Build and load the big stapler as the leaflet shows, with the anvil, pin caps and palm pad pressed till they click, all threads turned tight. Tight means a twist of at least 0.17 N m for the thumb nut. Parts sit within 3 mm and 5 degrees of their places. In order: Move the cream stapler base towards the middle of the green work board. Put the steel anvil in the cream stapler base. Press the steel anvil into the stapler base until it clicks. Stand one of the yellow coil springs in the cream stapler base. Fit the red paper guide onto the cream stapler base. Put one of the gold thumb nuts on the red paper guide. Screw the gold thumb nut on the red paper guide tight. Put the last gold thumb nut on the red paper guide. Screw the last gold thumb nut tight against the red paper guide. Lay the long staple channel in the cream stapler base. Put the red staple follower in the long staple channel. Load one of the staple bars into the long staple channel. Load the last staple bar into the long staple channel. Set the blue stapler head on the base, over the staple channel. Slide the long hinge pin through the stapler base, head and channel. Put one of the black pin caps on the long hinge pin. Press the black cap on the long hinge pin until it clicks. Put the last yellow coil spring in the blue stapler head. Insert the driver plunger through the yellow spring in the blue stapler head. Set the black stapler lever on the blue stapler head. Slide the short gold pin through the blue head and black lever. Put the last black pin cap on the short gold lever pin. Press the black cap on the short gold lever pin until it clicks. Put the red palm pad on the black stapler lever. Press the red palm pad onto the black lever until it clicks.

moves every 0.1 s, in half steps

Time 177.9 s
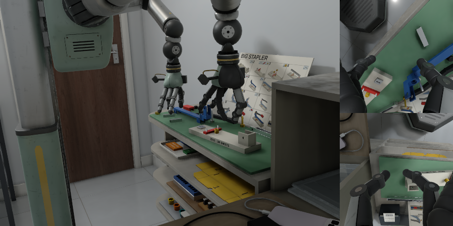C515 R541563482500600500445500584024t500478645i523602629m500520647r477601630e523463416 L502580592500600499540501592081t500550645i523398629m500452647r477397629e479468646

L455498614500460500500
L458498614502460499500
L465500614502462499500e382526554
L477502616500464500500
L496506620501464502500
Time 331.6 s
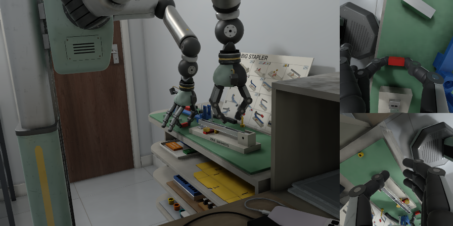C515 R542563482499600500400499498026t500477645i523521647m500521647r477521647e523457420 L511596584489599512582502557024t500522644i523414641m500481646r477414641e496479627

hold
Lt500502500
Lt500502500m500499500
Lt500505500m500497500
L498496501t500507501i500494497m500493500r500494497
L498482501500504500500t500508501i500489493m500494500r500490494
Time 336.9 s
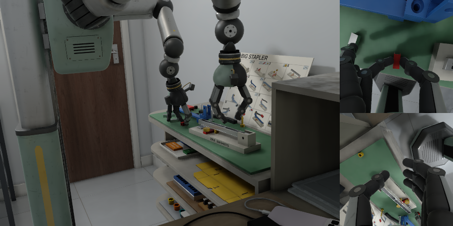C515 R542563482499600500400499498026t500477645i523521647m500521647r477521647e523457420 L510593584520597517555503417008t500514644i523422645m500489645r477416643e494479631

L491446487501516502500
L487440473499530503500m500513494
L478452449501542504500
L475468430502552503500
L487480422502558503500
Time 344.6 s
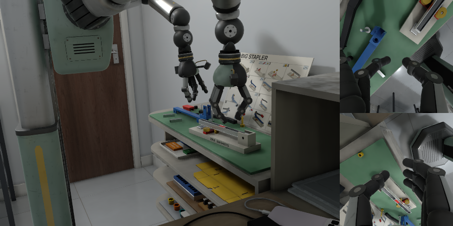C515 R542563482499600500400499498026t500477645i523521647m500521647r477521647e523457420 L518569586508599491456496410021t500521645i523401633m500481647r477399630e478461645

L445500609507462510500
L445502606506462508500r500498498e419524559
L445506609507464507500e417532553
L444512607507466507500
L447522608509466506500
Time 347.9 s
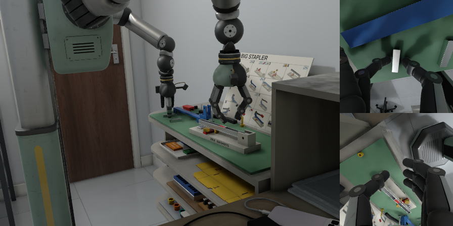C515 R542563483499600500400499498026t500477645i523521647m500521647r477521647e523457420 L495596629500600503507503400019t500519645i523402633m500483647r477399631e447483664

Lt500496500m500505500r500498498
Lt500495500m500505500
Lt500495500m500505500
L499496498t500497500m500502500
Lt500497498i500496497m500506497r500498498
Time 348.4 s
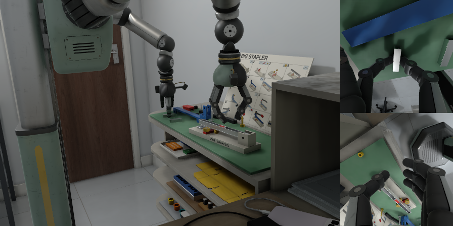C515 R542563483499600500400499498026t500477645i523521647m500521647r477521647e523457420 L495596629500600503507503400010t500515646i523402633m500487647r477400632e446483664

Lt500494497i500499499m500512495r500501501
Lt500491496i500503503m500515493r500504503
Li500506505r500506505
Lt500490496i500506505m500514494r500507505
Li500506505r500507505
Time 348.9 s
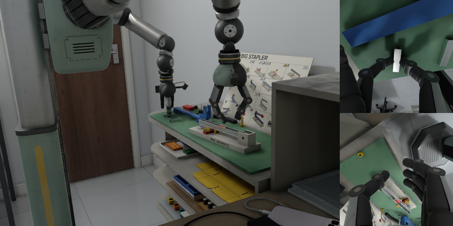C515 R542563483499600500400499498026t500477645i523521647m500521647r477521647e523457420 L495596629500600503507503400008t500515645i523405636m500489646r477406636e446483664

L497496499i500506504
L497478499502498499500r500506504
L498456497500496500500i500503502
L496442479500484500500i500504503
L490442459498470501500e511478495
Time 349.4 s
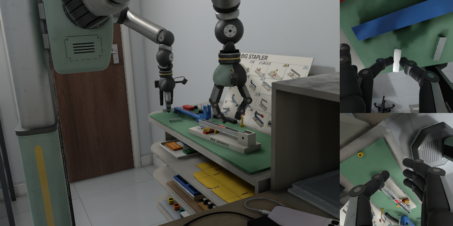C515 R542563483499600500400499498026t500477645i523521647m500521647r477521647e523457420 L494588627500600503512503401008t500514645i523411640m500489646r477414642e444480665

Re501500502 L484454429497458502500i500502501e534480490
L484470407498450504500i500499499r500501500
L491482400498446504500
L502488402498442504500r500501501
L517490407498438504500r500504502
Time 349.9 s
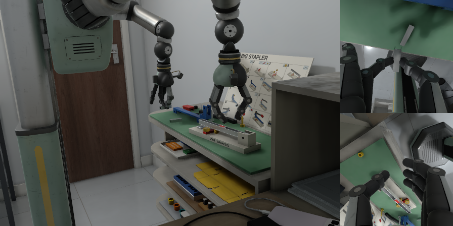C515 R542563483499600500400499498026t500477645i523521647m500521647r477521647e523456420 L492581607497600501551502414008t500514645i523416643m500489646r477415642e459478660

L530492411498438504500r500503501
L536496414499438506500r500499499e586504445
L537498415499438506500r500501500e579504442
L540496416499438506500r500503501e571506441
L538496417500438507500e567506439
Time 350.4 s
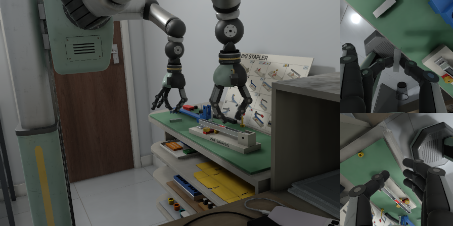C515 R542563482499600500400499498026t500477645i523521647m500521647r477521647e523457420 L501579583493600497589505455008t500514645i523416643m500489646r477418643e481479645

L540496416502438506500r500504501e568492429
L543496416502440506500e562490430
L549496422502440506500e551504432
Re501498502 L556494425502442506500e547508430
L570490432503444508500e544490422
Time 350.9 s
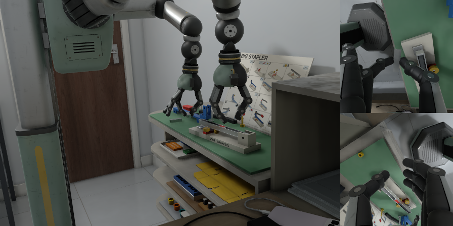C515 R542563482499600500400499498026t500477645i523521647m500521647r477521647e523456420 L516578559488599493598513516008t500514645i523416643m500489646r477423645e497478626

L581490441503448508500e540486423
L582488453503456505500
L571492462502466503500
L548508478501478502500
L525520491500490500500
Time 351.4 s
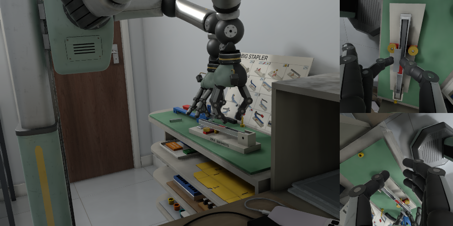C515 R542563482499600500400499498026t500477645i523521647m500521647r477521647e523456420 L535578547485599491585517550008t500514645i523416643m500489646r477423645e505478609

L508516497
hold
hold
hold
hold
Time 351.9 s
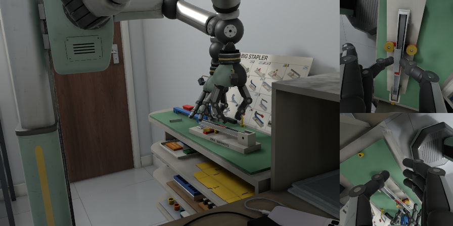C515 R542563482499600500400499498026t500477645i523521647m500521647r477521647e523456420 L536580546486599491584517551008t500514645i523416643m500489646r477423645e506480607

hold
L496498505
hold
hold
L497498502500498500500
hold
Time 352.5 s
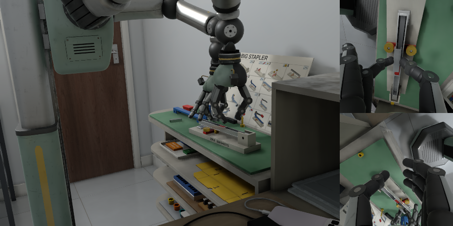C515 R542563482499600500400499498026t500477645i523521647m500521647r477521647e523456420 L536580547486599491584517551008t500514645i523416643m500489646r477423645e506479608

hold
L498500501
L498504501498500501500
L497508502498502504500
L498508504
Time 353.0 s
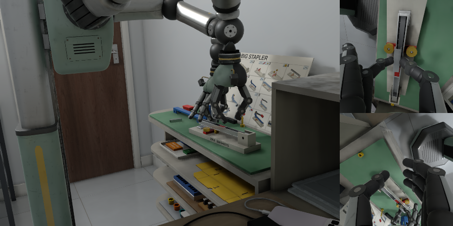C515 R542563482499600500400499498026t500477645i523521647m500521647r477521647e523456420 L536581547484598490584519551008t500514645i523416643m500489646r477423645e506480608

L499508503499500503500
L498506501
hold
L497500502
L497502502
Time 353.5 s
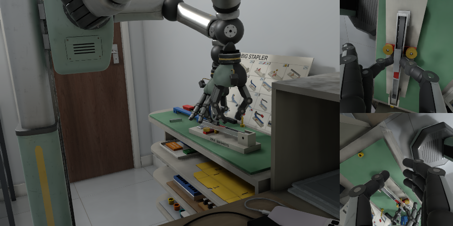C515 R542563482499600500400499498026t500477645i523521647m500521647r477521647e523456420 L536582547483598490584520551008t500514645i523416643m500489646r477423645e506481607

hold
L498502501
L500500500
hold
L499498503
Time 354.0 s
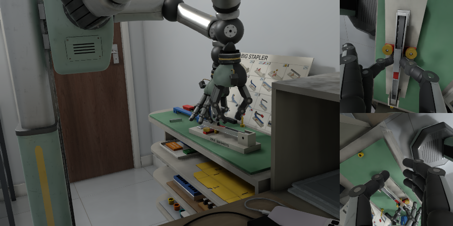C515 R542563482499600500400499498026t500477645i523521647m500521647r477521647e523456420 L537583547483598490584520551008t500514645i523416643m500489646r477423645e506482607

L499500503502500496500
L497500502507500488500
L494500499509500484500
L494502499509500484500
L494502499508500487500
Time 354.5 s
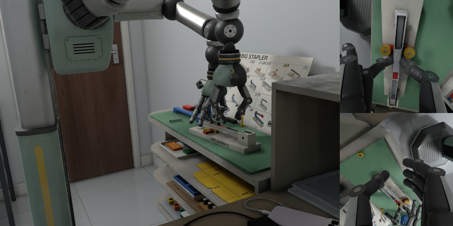C515 R542563482499600500400499498026t500477645i523521647m500521647r477521647e523456420 L536583547493600496585508552007t500514645i523416643m500489646r477423645e506481607

L496502498
L498500501498500501500
hold
L497502502
hold
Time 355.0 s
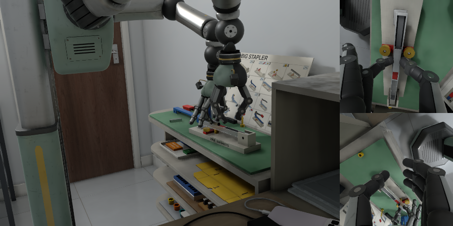C515 R542563482499600500400499498026t500477645i523521647m500521647r477521647e523456420 L537584547494600496585507552008t500514645i523416643m500489646r477423645e506481607

hold
hold
L496500501501500497500t500494498i500497498m500509497
L497500502t500499500i500499500m500502500
L497498502502500499500t500501500m500499500
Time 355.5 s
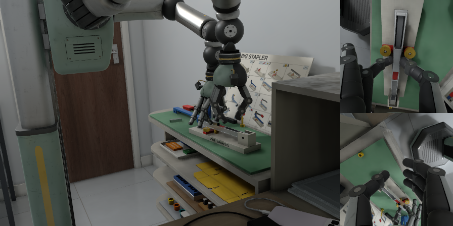C515 R542563482499600500400499498026t500477645i523521647m500521647r477521647e523456420 L536584547495600497585506552009t500515645i523416643m500488647r477423645e506481607

hold
L498498501t500501499m500500499
Lt500501499i500501501m500499499
Lt500505500i500497498m500495500r500495498
L498496501t500506500i500490493m500493500r500488494
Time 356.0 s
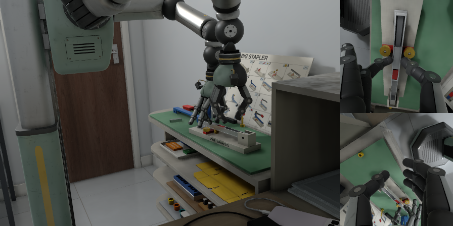C515 R542563482499600500400499498026t500477645i523521647m500521647r477521647e523456420 L536584547495600497585506552016t500518644i523415643m500484646r477420644e506481607

L498478501500498500500i500489492m500495500r500482490
L496456505500496500500t500502500i500490493
L485446524500486500500i500487490r500489492e489452524
L470446549502474499500r500492493e478448550
L456456575502462499500i500493494r500493495e464464579
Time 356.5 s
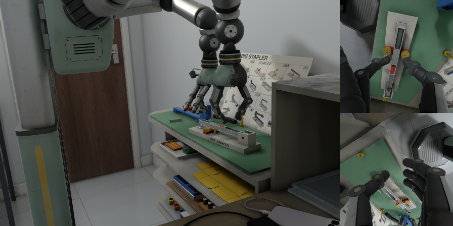C515 R542563482499600500400499498026t500477645i523521647m500521647r477521647e523456420 L532572554496600498577504564023t500521645i523401632m500481646r477401632e503472613

L446472591502454499500i500496496r500496497
L445486599502450499500i500497497r500498499e445484594
L447494598502448499500e441478585
L446498596502446499500e434486585
L447500593500446500500e429502581
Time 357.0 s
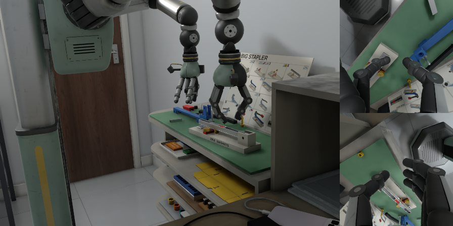C515 R542563482499600500400499498026t500477645i523521647m500521647r477521647e523456420 L519569577499600497543503590023t500521645i523398629m500481646r477397629e487467637

L446502596500446500500e421508579
L446508596502446499500
L446520596502448499500
L449536589500452500500
L461554567500460500500
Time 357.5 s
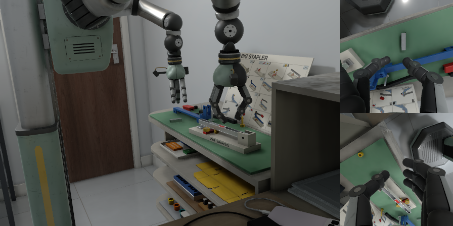C515 R542563482499600500400499498026t500477645i523521647m500521647r477521647e523456420 L506574602501600497495503600023t500521645i523398629m500481646r477398629e464472657

L476562540502470499500
L491556518502484499500
L498542504500494500500
L499524498
hold
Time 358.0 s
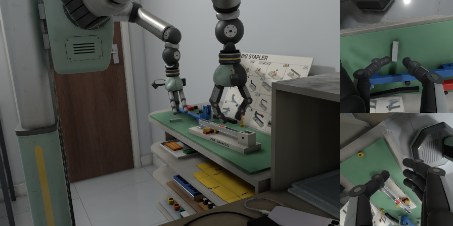C515 R542563482499600500400499498026t500477645i523521647m500521647r477521647e523456420 L503587608501600497480503598023t500521645i523398629m500481646r477398629e460480659

L499498498
hold
hold
hold
L501498497
hold
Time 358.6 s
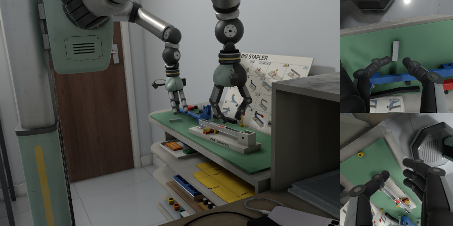C515 R542563483499600500400499498026t500477645i523521647m500521647r477521647e523456420 L503587608501600497480503598023t500521645i523398629m500481646r477398629e460480659

L501498497
L499498498
hold
hold
L496506498
L495514496
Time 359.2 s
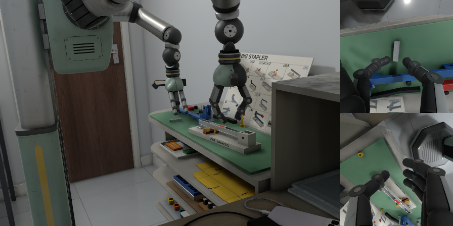C515 R542563483499600500400499498026t500477645i523521647m500521647r477521647e523456420 L503588607501600497480503598023t500521645i523398629m500481646r477398629e461480659

L493522497
L494524499
L497526499
L497526499
L497522499
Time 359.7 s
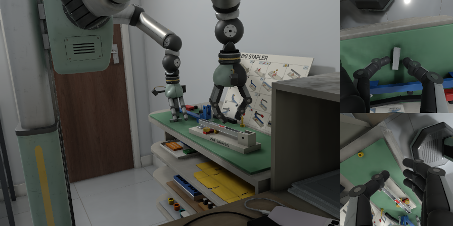C515 R542563483499600500400499498026t500477645i523521647m500521647r477521647e523456420 L502595607501600497480503598023t500521645i523398629m500481646r477398629e462484658

L497514499
L499506498
hold
hold
L500498500m500501500
L500496500t500496500m500504500
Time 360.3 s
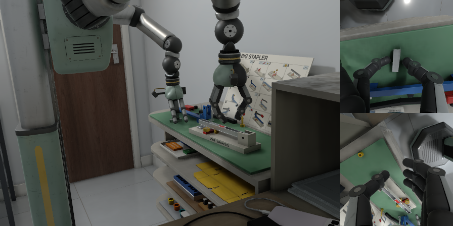C515 R542563483499600500400499498026t500477645i523521647m500521647r477521647e523456420 L502596607501600497480503598022t500521644i523398629m500481646r477398629e462485658

hold
Lt500496500m500504500
Lt500496500m500505500
L497498499t500496500
Lt500496500m500505500
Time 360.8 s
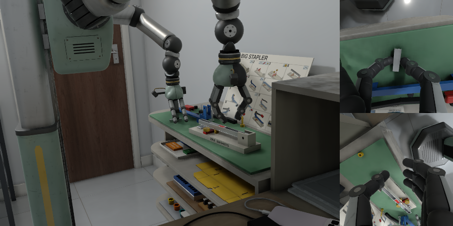C515 R542563483499600500400499498026t500477645i523521647m500521647r477521647e523456420 L502596607501600497480503598011t500516645i523398629m500487647r477398629e462485658

Lt500496500m500505500
Lt500498499i500501501m500505498
Lt500495497i500505504m500510495r500503502
Lt500492496i500506505m500514493r500506505
Li500506505r500506505
Lt500491497i500506505r500506505
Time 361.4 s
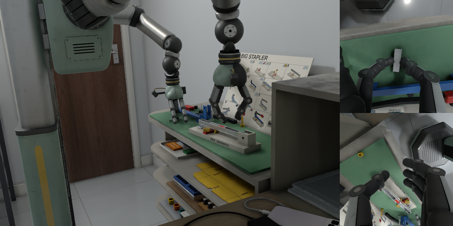C515 R542563483499600500400499498026t500477645i523521647m500521647r477521647e523456420 L502596607501600497480503598008t500515644i523403634m500489646r477402633e462485658

Li500507505r500506505
Li500507505r500507505
L497498499i500507504r500506504
Li500507504
Li500507504r500504502
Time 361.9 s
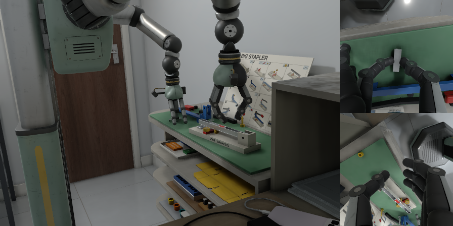C515 R542563483499600500400499498026t500477645i523521647m500521647r477521647e523456420 L502596607501600497480503598008t500515644i523413640m500489646r477411640e462485658

Li500507504r500504502
Li500506503r500504502
L497488499r500505502
L497468499
L503448491498510501500i500502501r500505502
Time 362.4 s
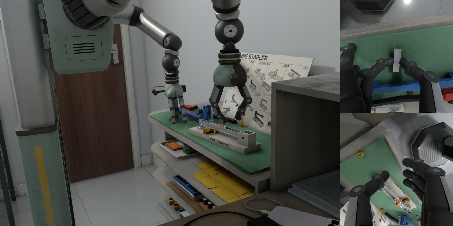C515 R542563483499600500400499498026t500477645i523521647m500521647r477521647e523456420 L502593607501600497480503598008t500515644i523421644m500489646r477418643e461483659

L509436477501526504500
L522440457502540506500e554464469
L535456433500550507500e579468450
L545472420500558507500e594474432
L547484416498560508500
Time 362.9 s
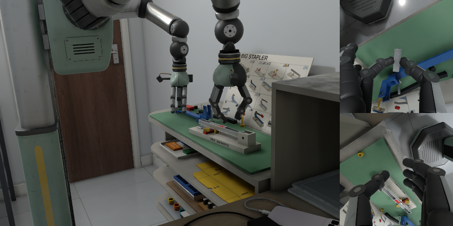C515 R542563483499600500400499498026t500477645i523521647m500521647r477521647e523456420 L509580594495600498519503598008t500515644i523422645m500489646r477421644e476475650

L544490418497562509500
L542494419497562509500
L544494418496560508500
L544492415494558509500
L544490418493552507500
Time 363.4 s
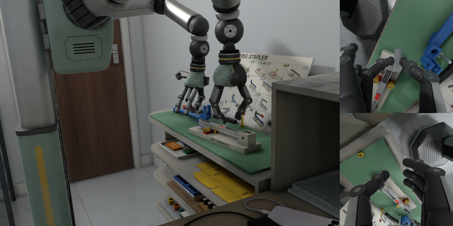C515 R542563482499600500400499498026t500477645i523521647m500521647r477521647e523456420 L522578571485599500568510572008t500515644i523422645m500489646r477421644e497474627

L540486423494542506500e546488410
L529494442497528502500
L518510466497516499500
L507516486498508501500
hold
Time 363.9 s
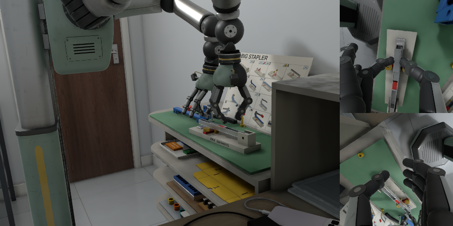C515 R542563482499600500400499498026t500477645i523521647m500521647r477521647e523456420 L530579558482598501584515553008t500515644i523422645m500489646r477421644e504473611

hold
L497500502499500498500
hold
hold
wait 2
L498498504
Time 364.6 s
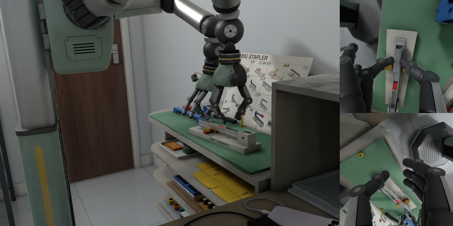C515 R542563482499600500400499498026t500477645i523521647m500521647r477521647e523456420 L530579558482598500584515552008t500515644i523422645m500489646r477421644e504474611

hold
L498498504
hold
hold
hold
L497502499
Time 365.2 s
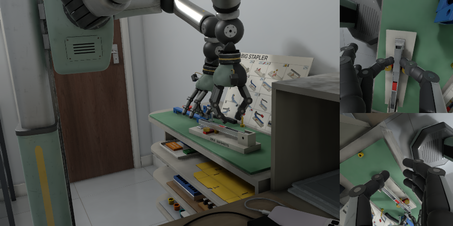C515 R542563482499600500400499498026t500477645i523521647m500521647r477521647e523456420 L530579558482598500584515552008t500515644i523422645m500489646r477421644e504473611

L497506499499498503500
L497508499
L499506498
L497504499498500501500
L497504499
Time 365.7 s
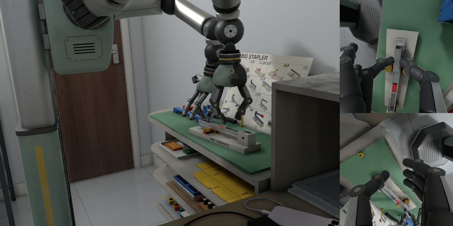C515 R542563482499600500400499498026t500477645i523521647m500521647r477521647e523456420 L530581558480598499583517553008t500515644i523422645m500489646r477421644e505475610

L497504502
L497502502
L498502501
L498502501
hold
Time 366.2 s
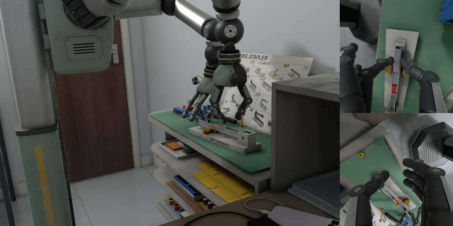C515 R542563482499600500400499498026t500477645i523521647m500521647r477521647e523456420 L530582558480598499583517553008t500515644i523422645m500489646r477421644e505476610

L499498503
hold
L499498503502500499500
L498500501504500495500
L497500499503500491500
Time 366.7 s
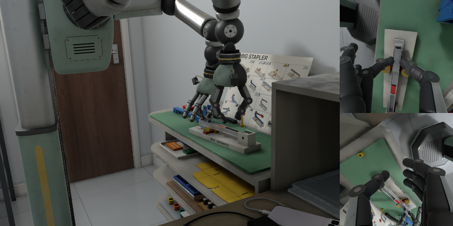C515 R542563482499600500400499498026t500477645i523521647m500521647r477521647e523456420 L530582558482598501583514553008t500515644i523422645m500489646r477421644e505476610

L494500499505502489500
L494502499507502488500
L494502499507500488500
L494502499506502491500
L497500499504502495500
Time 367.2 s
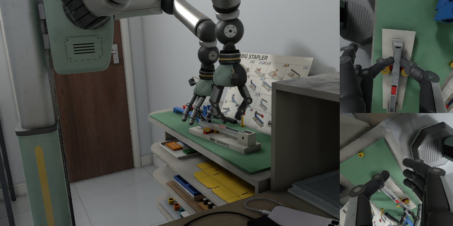C515 R542563482499600500400499498026t500477645i523521647m500521647r477521647e523456420 L530583557491599506585504553008t500515644i523422645m500489646r477421644e505475609

hold
L499500498
L499500498
L499498498
L499498498
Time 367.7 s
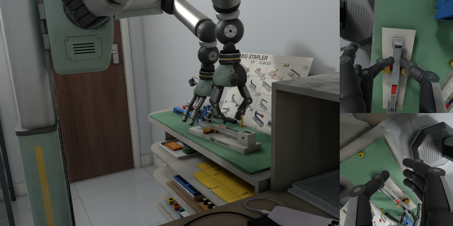C515 R542563482499600500400499498026t500477645i523521647m500521647r477521647e523456420 L530583557492599507585503553008t500515644i523422645m500489646r477421644e505475608

L498500501496500498500
L497500502494500494500t500491496m500512495r500501501
L496500505491500494500
L495500503492500496500
hold
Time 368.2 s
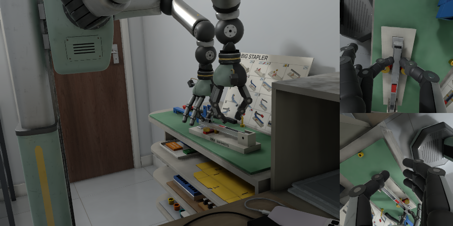C515 R542563482499600500400499498026t500477645i523521647m500521647r477521647e523456420 L530583557495600502585503552008t500514644i523422645m500489646r477422645e504475613

L496500501497500499500
hold
hold
Lt500493498m500509497
Lt500498499m500503499
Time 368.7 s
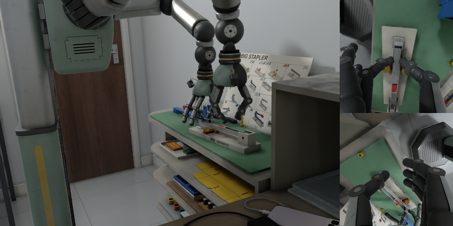C515 R542563482499600500400499498026t500477645i523521647m500521647r477521647e523456420 L530584557495600501585504552008t500514644i523422645m500489646r477422645e503476614

Lt500501500m500500499
Lm500500499
Lt500501500m500499500
Lt500501500
Lt500503500m500497500
